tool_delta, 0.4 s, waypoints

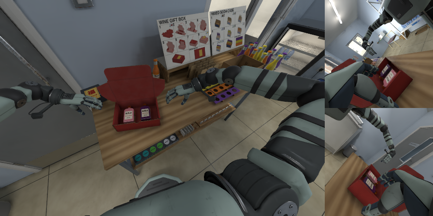R 64 411 357, -34 94 -4, -93 -35 -12, 70, tips 12 -2 104, 18 81 105, 3 81 105, -10 81 102. L -339 410 307, 34 94 5, -93 34 -11, 81, tips 13 11 103, 18 -89 104, 3 -90 105, -10 -90 102. Base. Camera 1366, 0 79 62, 100 1 0

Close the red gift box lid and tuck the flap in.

R501509502500500500501t500500500i500500500m500499500r500500500 L501509499500500500500t500500500i500500500m500500500r500500500 B505560429
